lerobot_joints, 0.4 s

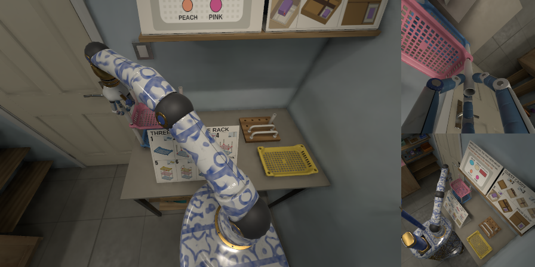R joints -34 50 16 39 -11 83 -56, 552 408 317, 10 12 -99, -17 98 10, 15, tips 0 -15 147, 15 9 147, -13 7 146. Torso joints 571. Base. Camera 13 140 788, 60 -9 -80, -15 -99 0
{"j1.pos": -33.5, "j2.pos": 50.1, "j3.pos": 15.7, "j4.pos": 39.3, "j5.pos": -11.0, "j6.pos": 83.0, "j7.pos": -56.1, "grip.pos": 10, "thumb_x.pos": 0.0, "thumb_y.pos": -14.5, "thumb_z.pos": 146.6, "index_x.pos": 14.8, "index_y.pos": 9.2, "index_z.pos": 147.2, "middle_x.pos": -12.5, "middle_y.pos": 6.9, "middle_z.pos": 146.2, "t1.pos": 571.5, "forward.pos": 0.0, "left.pos": 0.0, "turn_left.pos": 0.0}

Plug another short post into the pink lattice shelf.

{"j1.pos": -33.2, "j2.pos": 49.7, "j3.pos": 15.6, "j4.pos": 41.9, "j5.pos": -10.9, "j6.pos": 80.8, "j7.pos": -55.9, "grip.pos": 0, "thumb_x.pos": 1.0, "thumb_y.pos": -2.6, "thumb_z.pos": 141.3, "index_x.pos": 0.1, "index_y.pos": -2.0, "index_z.pos": 138.8, "middle_x.pos": -4.3, "middle_y.pos": 2.1, "middle_z.pos": 142.0, "t1.pos": 571.5, "forward.pos": 0.0, "left.pos": 0.0, "turn_left.pos": 0.0}
